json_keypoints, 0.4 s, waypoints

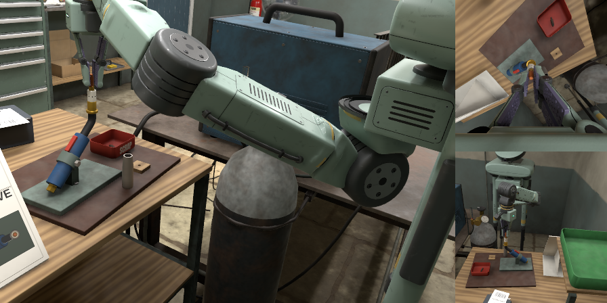R 779 102 251, 1 0 -100, -48 -87 0, 9. Camera 126 675 502, 43 -80 -42, -84 -52 12
{"arm": {"points": [778.7, 101.9, 371.2, 786.4, 114.1, 251.2, 772.6, 89.1, 251.2]}}

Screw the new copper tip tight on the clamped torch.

{"arm": {"points": [783.7, 105.5, 371.1, 796.8, 106.7, 251.1, 770.4, 103.6, 251.2]}}
